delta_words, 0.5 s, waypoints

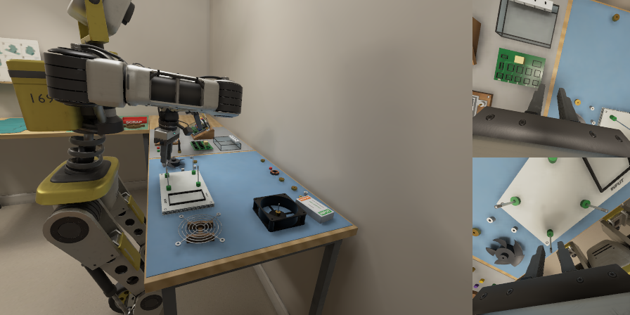R -255 306 759, -15 99 2, -16 0 -99, 26. L -177 246 1074, 28 96 10, 34 0 -94, 26. Base. Camera 399, 2 36 93, 100 -5 0

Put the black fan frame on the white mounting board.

R right 156 up 19 near 80 tipnear 1 cw 1 tipright 3 open 8 L right 0 B500500500
